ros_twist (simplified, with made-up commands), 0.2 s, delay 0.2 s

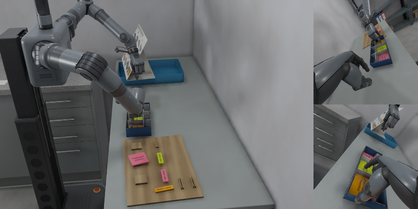R 428 -111 70, -15 1 -99, 17 99 -1, 59, tips 16 -5 124, 28 97 125, 6 44 74, -13 40 66. L 464 232 171, 4 -8 -100, -38 92 -9, 10, tips 17 -28 124, 25 -65 125, 6 -44 75, -13 -40 67. Base. Camera 454 -1511 909, 6 88 -47, 100 -9 -3

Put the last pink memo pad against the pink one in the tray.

right_twist: {linear: {x: 0.006, y: -0.069, z: 0.070}, angular: {x: -0.01, y: 0.13, z: 0.60}}
right_gripper: {position: 0.062}
right_thumb: {thumb_x: 0.000, thumb_y: 0.000, thumb_z: 0.000}
right_index: {index_x: 0.000, index_y: 0.000, index_z: 0.000}
right_middle: {middle_x: 0.000, middle_y: 0.000, middle_z: 0.000}
right_ring: {ring_x: 0.000, ring_y: 0.000, ring_z: 0.000}
left_twist: {linear: {x: 0.000, y: 0.000, z: 0.000}, angular: {x: 0.00, y: 0.00, z: 0.00}}
left_gripper: {position: 0.010}
left_thumb: {thumb_x: 0.000, thumb_y: 0.000, thumb_z: 0.000}
left_index: {index_x: 0.000, index_y: 0.000, index_z: 0.000}
left_middle: {middle_x: 0.000, middle_y: 0.000, middle_z: 0.000}
left_ring: {ring_x: 0.000, ring_y: 0.000, ring_z: 0.000}
cmd_vel: {linear: {x: 0.000, y: 0.000}, angular: {z: 0.00}}
